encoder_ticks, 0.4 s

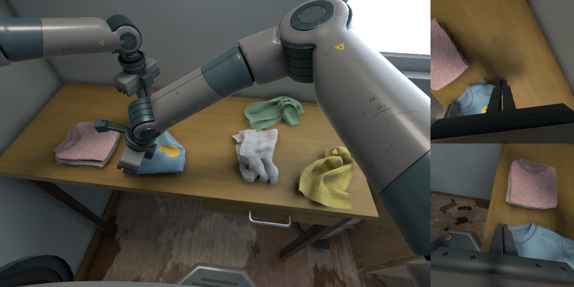R joints 96 -14 -115 97 -100 38 27, 417 310 861, 0 46 -89, 100 1 0, 4. L joints 95 47 -105 99 -89 79 -64, 620 297 905, 0 0 -100, 91 -42 0, 4. Torso joints 697. Base. Head 7 53. Camera 130 12 1414, 60 7 -80, 12 -99 0
3140,1890,745,3147,907,2482,2352,4,3129,2585,859,3177,1040,2943,1325,4,697,0,0,2048,2127,2648

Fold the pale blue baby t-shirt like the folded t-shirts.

3191,1913,774,3183,955,2494,2343,5,3139,2584,845,3177,1046,2935,1324,5,696,0,0,2048,2126,2647
